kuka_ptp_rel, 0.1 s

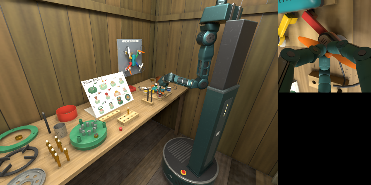R joints -58 -12 119 -65 -87 -107, 357 138 883, 43 -13 -89, -82 35 -45, 6, tips 0 -6 151, 12 7 152, -13 7 152. Torso joints 722. Base. Camera -466 944 1352, 76 -51 -40, -56 -83 1

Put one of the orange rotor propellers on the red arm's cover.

PTP_REL {A1 0.00, A2 -0.04, A3 -0.04, A4 -0.01, A5 0.03, A6 0.07}
GRIP(0.0)
